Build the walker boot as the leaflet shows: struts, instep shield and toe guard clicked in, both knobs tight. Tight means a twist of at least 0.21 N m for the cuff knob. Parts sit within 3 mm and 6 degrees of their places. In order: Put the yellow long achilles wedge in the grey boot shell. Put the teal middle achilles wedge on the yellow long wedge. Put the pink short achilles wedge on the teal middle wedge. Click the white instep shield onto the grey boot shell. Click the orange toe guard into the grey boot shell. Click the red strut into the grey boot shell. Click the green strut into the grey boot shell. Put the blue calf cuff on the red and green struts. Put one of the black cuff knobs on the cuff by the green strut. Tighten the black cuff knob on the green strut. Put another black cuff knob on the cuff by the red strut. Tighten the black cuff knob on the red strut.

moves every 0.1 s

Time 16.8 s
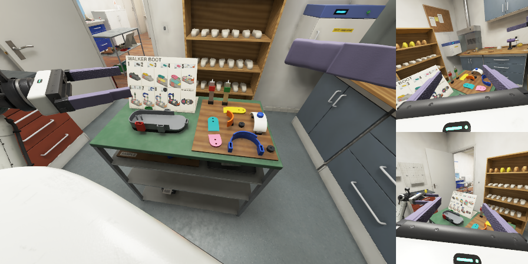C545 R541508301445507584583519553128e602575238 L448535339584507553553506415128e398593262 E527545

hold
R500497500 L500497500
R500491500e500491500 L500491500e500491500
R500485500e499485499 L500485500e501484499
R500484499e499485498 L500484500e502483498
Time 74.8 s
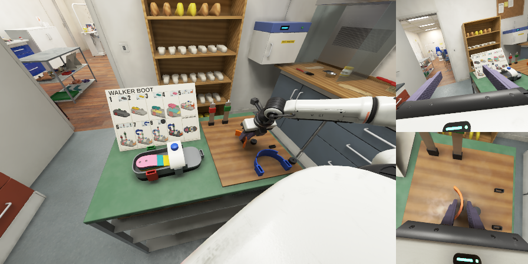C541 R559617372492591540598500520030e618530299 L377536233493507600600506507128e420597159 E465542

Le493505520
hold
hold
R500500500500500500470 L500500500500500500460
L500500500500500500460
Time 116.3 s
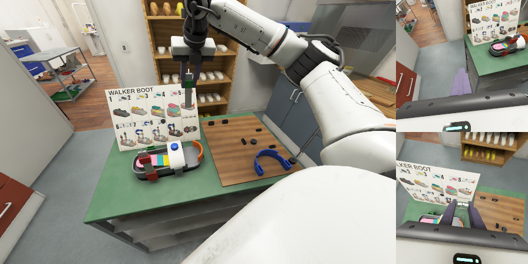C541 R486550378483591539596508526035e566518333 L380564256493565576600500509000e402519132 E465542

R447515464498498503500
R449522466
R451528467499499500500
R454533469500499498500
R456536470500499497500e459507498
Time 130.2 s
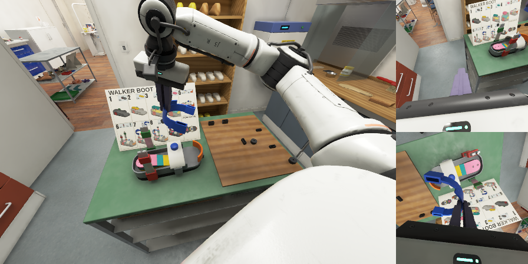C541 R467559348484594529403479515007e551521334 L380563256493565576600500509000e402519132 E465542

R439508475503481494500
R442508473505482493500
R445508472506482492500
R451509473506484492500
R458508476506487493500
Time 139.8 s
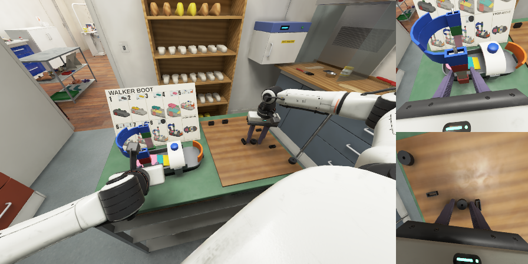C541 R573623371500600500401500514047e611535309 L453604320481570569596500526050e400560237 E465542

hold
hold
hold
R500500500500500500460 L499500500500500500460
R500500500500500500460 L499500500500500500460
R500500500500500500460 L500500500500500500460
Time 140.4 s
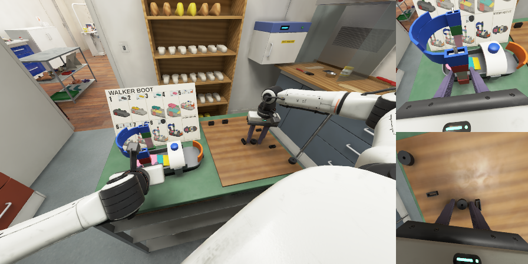C541 R573623371500600500401500514046e611535309 L453605320481570569596500526047e400561237 E465542

L500500500500500500460
R500500500500500500490 L500500500500500500472
R500500500500500500490
R500495500500500500490
R499485501
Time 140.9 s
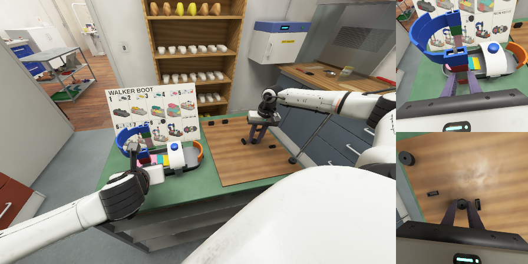C541 R573621371500600500401500514030e611535309 L453605320481570569597500526027e400561237 E465542

R498472501
R497459500500499500500
R495448499501499499500
R492440499502499499500
R487437499503498499500
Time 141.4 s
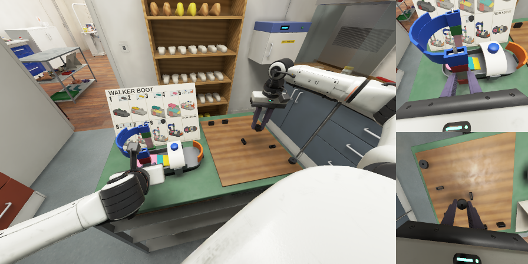C541 R570598371501600503401500513030e612533307 L453605321481570569597500526027e400561237 E465542

R482436498504497499500
R475438498506496499500
R467441497507495500500
R459446496508494500500e480490520 Le500500501
R452452495509493500500
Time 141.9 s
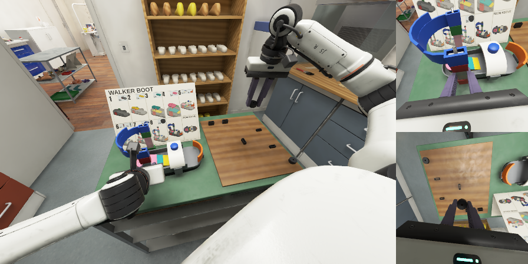C541 R555565369500599515400500504030e606530314 L453604321481570569597500526027e400560237 E465542

R445458494509492501500
R439469493508490502500
R435480492507490503500
R432490491505490504500
R431497490503489504500
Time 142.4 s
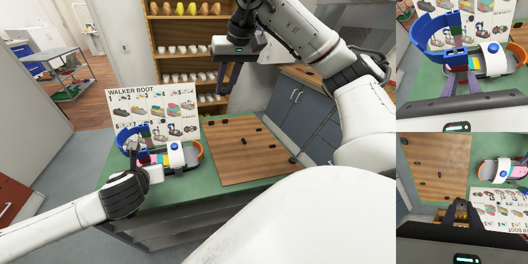C541 R522550365493596528401497487030e588524326 L453604321481570569597500526027e400560237 E465542

R430501489501489504500e461489516
R431504488499489503500e461483512
R432507488498489502500
R433511488496490500500
R434516487494490499500
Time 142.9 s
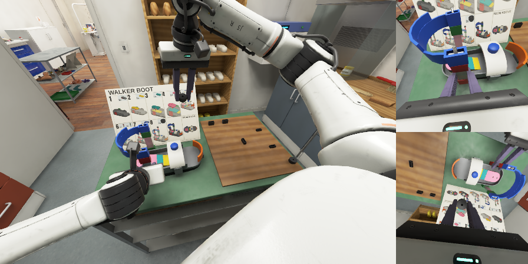C541 R485553358486596523406494468030e563518333 L453604321481570569597500526027e400560237 E465542

R436520487493490497500
R438523487492490495500
R442524488491491493500
R449524489492492492500
R461521491493493493500
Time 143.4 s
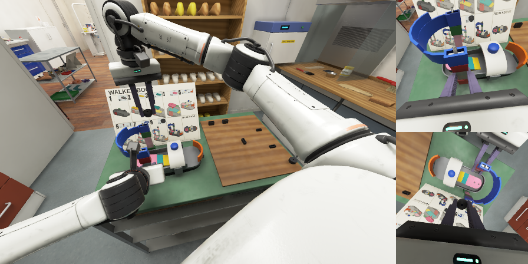C541 R451566350496600504413498451030e526519329 L453604320481570569597500526027e400560237 E465542

R474515494495495495500
R486508498497498497500
hold
R500501501
hold
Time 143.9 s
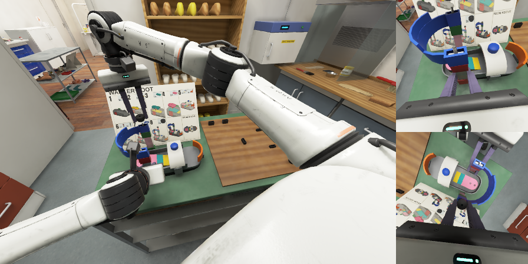C541 R445569349500600500414500449030e513519324 L453604321481570569597500526027e400560237 E465542

hold
R500501500
R500503501
R500505501
R500506501
R500506501
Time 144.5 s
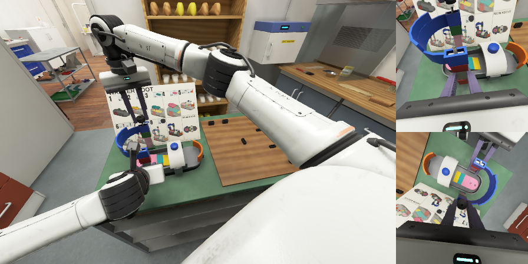C541 R445571349500600500414500449030e514520324 L453604320481570569597500526027e400560237 E465542

R500506501
R500505501
R499505500
R500506500
R500508500
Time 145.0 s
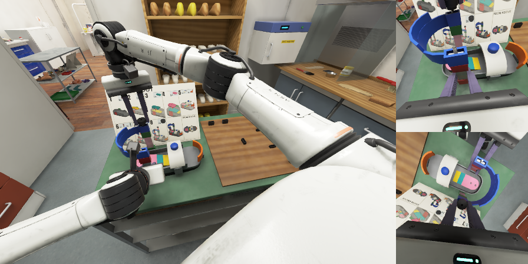C541 R445573349500600500414500449030e514522324 L453604321481570569597500526027e400560237 E465542

R500505500
hold
R500502501500500499500
hold
hold
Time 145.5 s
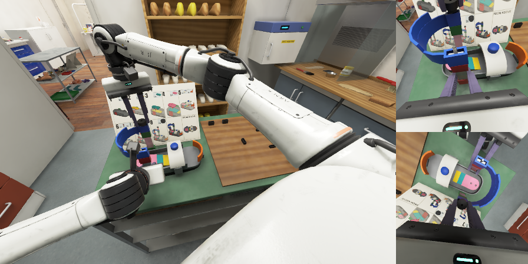C541 R445574349501600500414500449030e514522324 L453604321481570569597500526027e400560237 E465542

hold
R500502501500524500500
R500502501501549500500
R500502501501558499500
R500502501500559499500
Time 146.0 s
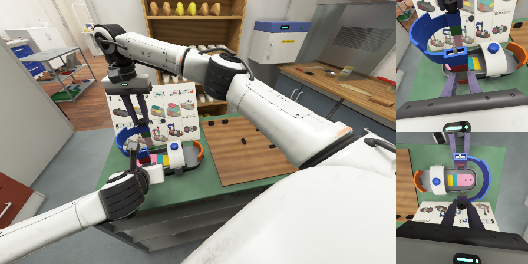C541 R445574349500600500400500503030e514522324 L453604321481570569597500526027e400560237 E465542

R500502501501559500500
R500502500501559499500
R500502501500559499500
R499502501500559499500
R499502501501559499500
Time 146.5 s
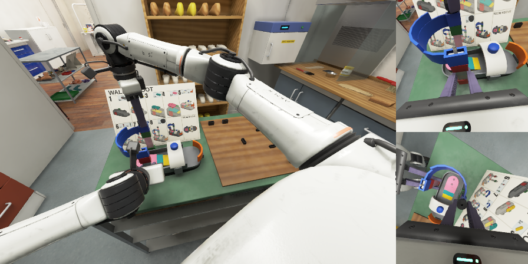C541 R445575349500600500447500585030e514522325 L453604321481570569597500526027e400560237 E465542

R499502501501559499500
R499502501501559500500
R499502501501559500500
R499502501501559500500
R499502502501559500500
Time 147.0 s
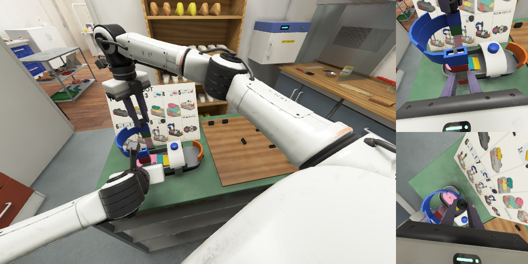C541 R445575349500600500561500579030e514522325 L453604321481570569597500526027e400560237 E465542

R499503502501559499500
R499503502501559499500
R500503502501559499500
R500503502501560499500
R500503502501560499500
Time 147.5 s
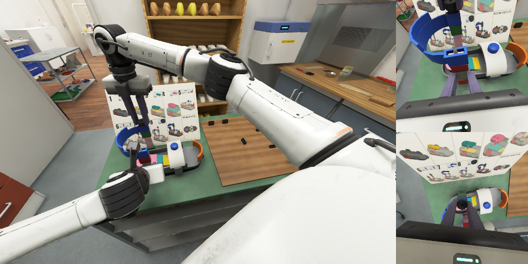C541 R445575349500600500600500493030e514522325 L453604321481570569597500526027e400560237 E465542

R500503502501559499500
R500503502501559499500
R501503502500559499500
R501503502500559499500
R501503502500555499500
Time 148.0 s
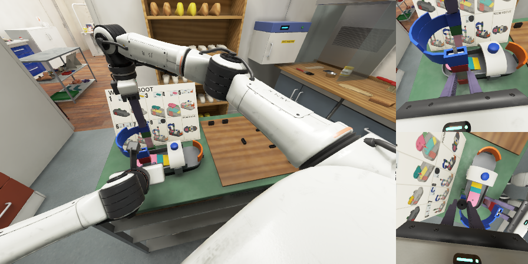C541 R445575349500600500529500404030e514522325 L453604321481570569597500526027e400560237 E465542

R501503501500535499500
R501503501500513499500
hold
hold
R500500500500500500500
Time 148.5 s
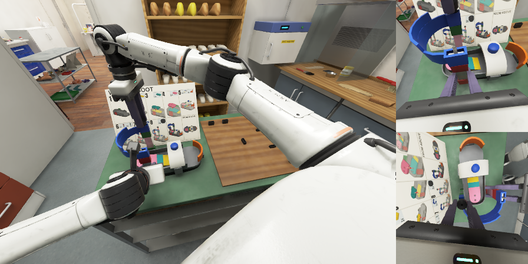C541 R445575349500600500499500400030e514522325 L453604321481570569597500526027e400560237 E465542

hold
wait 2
R500500501500500500510
hold
hold
R500500500
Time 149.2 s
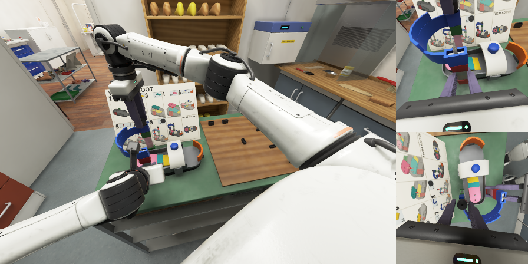C541 R445575349500600500499500400040e515522325 L453604321481570569597500526027e400560237 E465542

R500500499500491499500
R501501500500469499500
R501502501500450500500
R501501501499442500500
R500500500499441500500
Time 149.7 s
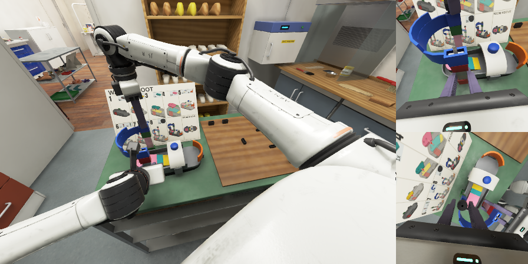C541 R445575349500600500550500413040e514522324 L453604321481570569597500526027e400560237 E465542

R500500500500441500500
R500500500500441500500
R500500500500441500500
R500500500500441500500
R500500500499441500500
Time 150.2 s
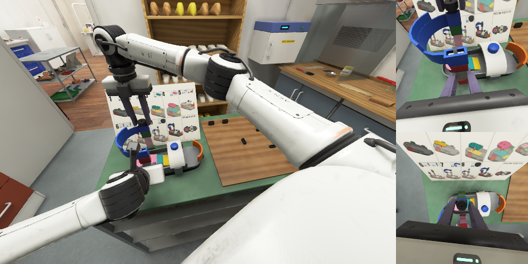C541 R445575349501600500600499506040e514522324 L453604321481570569597500526027e400560237 E465542

R500500500499442500500
R499500500499441501500
R500500500500441501500
R500500500500441500500
R500500500500441500500
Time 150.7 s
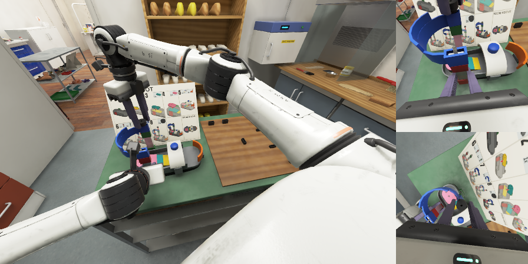C541 R445575349501600500539500592040e514522324 L453604321481570569597500526027e400560237 E465542

R500500500499441500500
R500500500499442500500
R500500500499442500500
R500500500500441500500
R500500500500441500500
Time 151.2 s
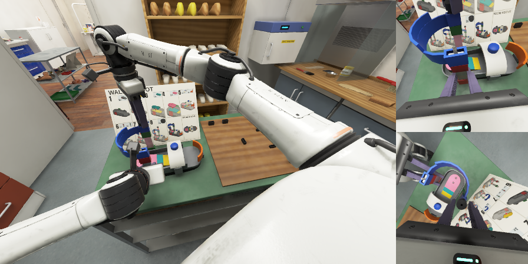C541 R445575349501600500427501569040e514522324 L453604321481570569597500526027e400560237 E465542

R500500500499441500500
R500500500499441500500
R500500500500441500500
R500500500500441500500
R500500500499442500500
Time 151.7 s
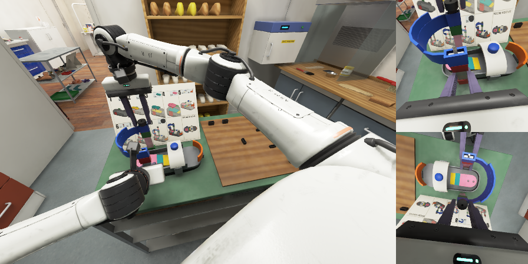C541 R445575349501600500403501476040e514522324 L453604321481570569597500526027e400560237 E465542

R500500500499442500500
R500500500500450500500
R500500500500472500500
R500500500
hold
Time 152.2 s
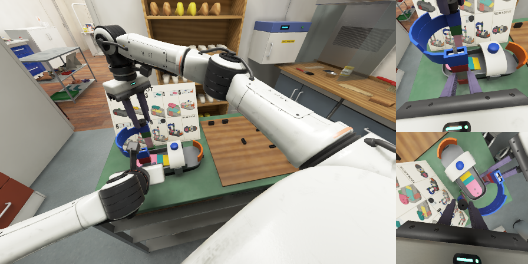C541 R445575349501600500449500414040e514522324 L453604321481570569597500526027e400560237 E465542

hold
R500500500500500500460
hold
hold
hold
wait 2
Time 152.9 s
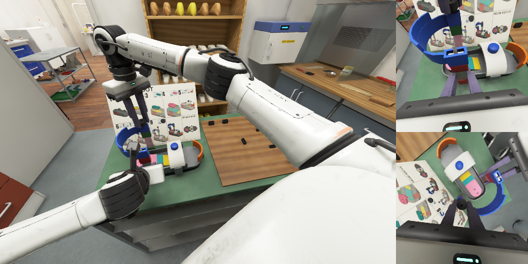C541 R445575349501600500449500414030e514522324 L453604321481570569597500526027e400560237 E465542

R501500501501510500500
R501500501501533500500
R501500501501551500500
R501500501501558500500
R500500501501559500500
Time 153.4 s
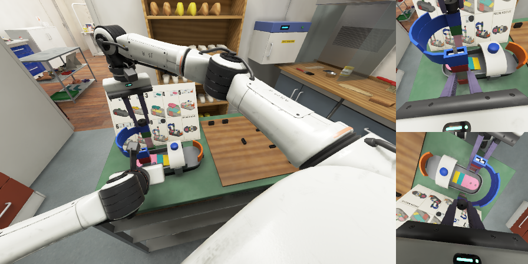C541 R445575349500600500407500462030e515522325 L453604321481570569597500526027e400560237 E465542

R500500501501559499500
R500500501501559499500
R501500501501559499500
R501500501501559499500
R500500501501559499500
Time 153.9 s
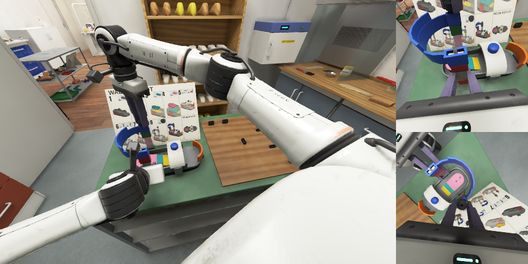C541 R445575349500600500425500566030e515522325 L453604321481570569597500526027e400560237 E465542

R500500501501559499500
R500500501501559499500
R500500501500559499500
R500500501500559499500
R500500501501559499500
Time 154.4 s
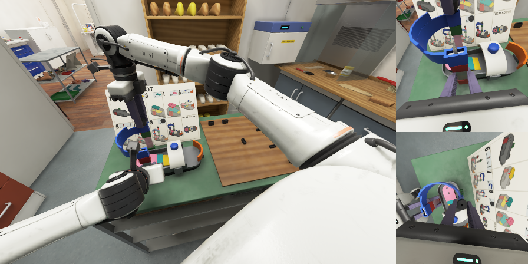C541 R445575349500600500525500597030e515522325 L453604321481570569597500526027e400560237 E465542

R500500501501559499500
R500500501500559499500
R500500501500559499500
R500500501501559499500
R500500501501559499500
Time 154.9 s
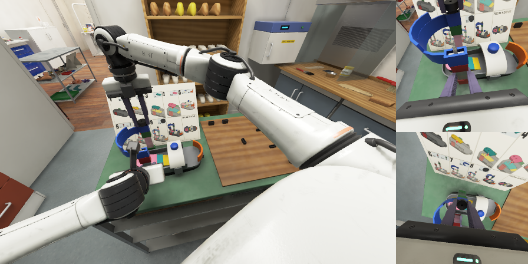C541 R445575349500600500598500521030e515522325 L453604321481570569597500526027e400560237 E465542

R500500502500559499500
R501500502500560499500
R501500501501553499500
R501500501501538499500
R501500502500525499500
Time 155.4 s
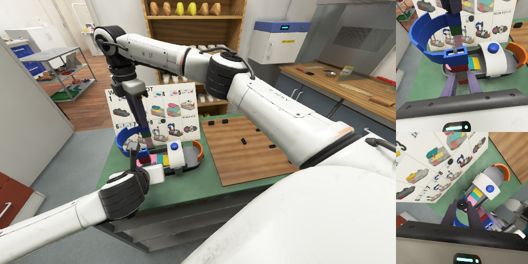C541 R445575349500600500576500435030e515522325 L453604321481570569597500526027e400560237 E465542

R501500502500520499500
R501500501500520499500
R501500501500520499500
R501500501500526499500
R501500501500541499500
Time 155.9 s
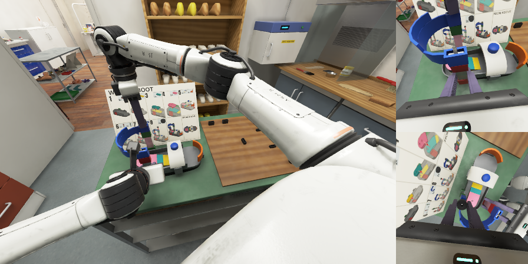C541 R445575349500600500538500408030e515522325 L453604321481570569597500526027e400560237 E465542

R501501501500544499500
R501500501500526499500
hold
R501500501500501499500
hold
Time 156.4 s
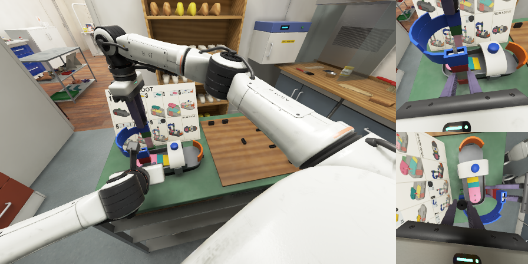C541 R445575349500600500497500400030e515522325 L453604321481570569597500526027e400560237 E465542

hold
R501500501500500499510
hold
hold
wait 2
R500500499500499500500
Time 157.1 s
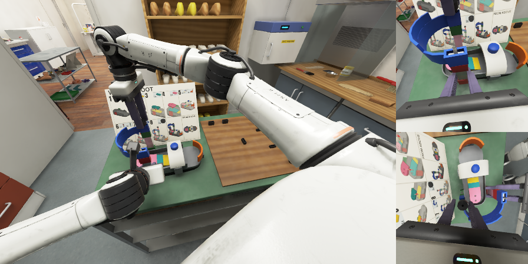C541 R445575349501600500497500400040e514521324 L453604321481570569597500526027e400560237 E465542

R500500499500490500500
R500499500500468500500
R500499500499449500500
R500499500499442500500
R500500500500441500500
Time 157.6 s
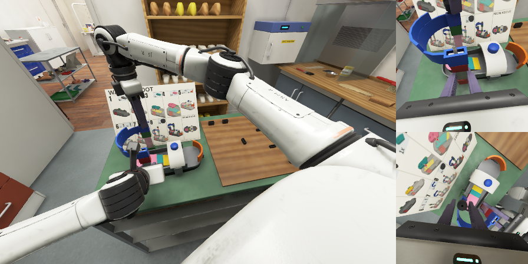C541 R445575349501600500567499426040e514521324 L453604321481570569597500526027e400560237 E465542

R500500500500441500500
R500500500500441500500
R500500500500441500500
R500500500499441501500
R500500500499441500500
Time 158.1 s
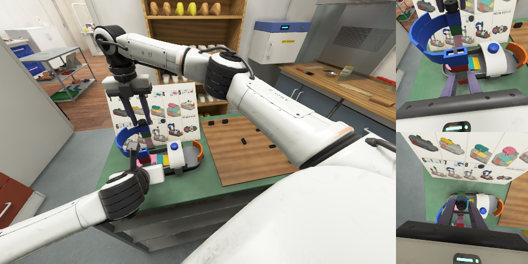C541 R445575349501600500596499527040e514521324 L453604321481570569597500526027e400560237 E465542

R500500500500441500500
R499500500500441501500
R500500500499441501500
R500500500499441500500
R500500500500441500500
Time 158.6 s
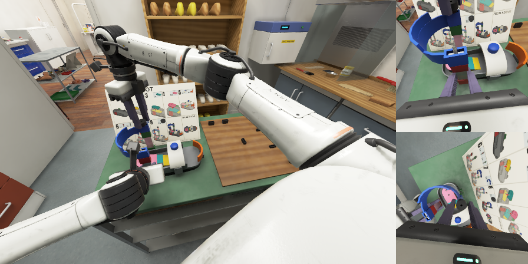C541 R445575349501600500518500598040e514522324 L453604321481570569597500526027e400560237 E465542

R500500500500441500500
R500500500500441500500
R500500500499441500500
R500500500499441500500
R500500500500441500500
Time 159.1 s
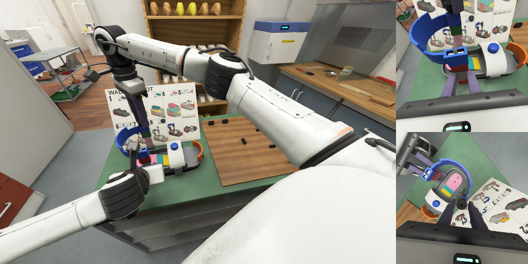C541 R445575349501600500420501560040e514522324 L453604321481570569597500526027e400560237 E465542

R500500500500441500500
R500500500499441500500
R500500500499441500500
R500500500500441500500
R500500500500441500500
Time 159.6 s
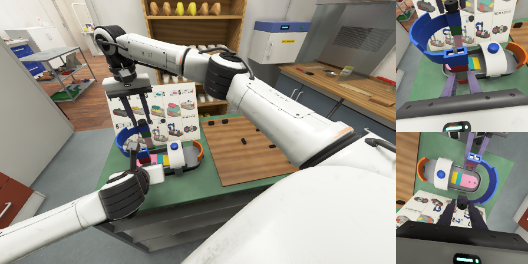C541 R445575349501600500411501454040e514522324 L453604321481570569597500526027e400560237 E465542

R500500500500441500500
R500499500499450500500
R500499500500473500500
R500500499500492500500
hold
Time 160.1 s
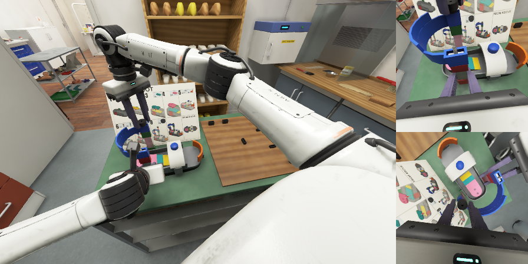C541 R445575349501600500450500413040e514522324 L453604321481570569597500526027e400560237 E465542

hold
R500500500500501500460
hold
hold
hold
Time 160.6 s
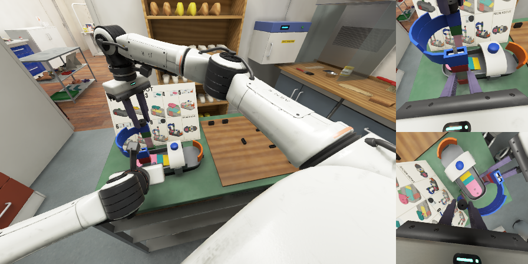C541 R445575349501600500450500414031e514522324 L453604321481570569597500526027e400560237 E465542

hold
hold
R500500501500509500500
R500500501501532500500
R501500501501551500500
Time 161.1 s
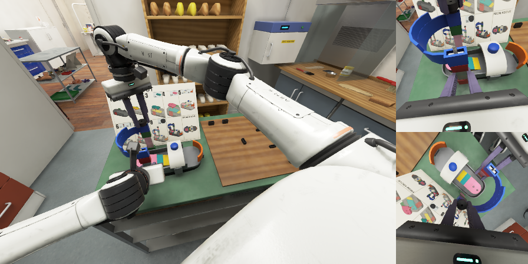C541 R445575349501600500433500426030e514522324 L453604321481570569597500526027e400560237 E465542

R501500501501558500500
R500500501501559499500
R500500501501559499500
R501500501501559499500
R501500501501559499500
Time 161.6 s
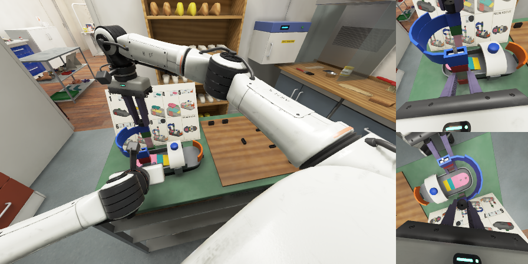C541 R445575349500600499404500527030e515522325 L453604321481570569597500526027e400560237 E465542

R500500501501559499500
R500500501501559499500
R500500501501559499500
R500500501501559499500
R500500501500559499500
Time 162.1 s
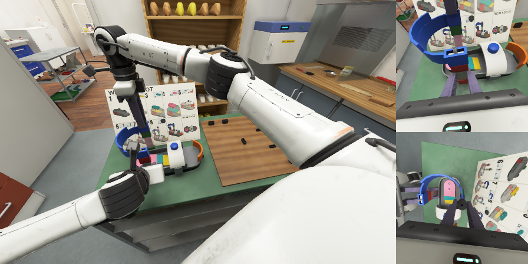C541 R445575349500600500492500600030e515522325 L453604321481570569597500526027e400560237 E465542

R500500501500559499500
R500500501500559499500
R500500501501559499500
R500500501501559499500
R500500501501559499500
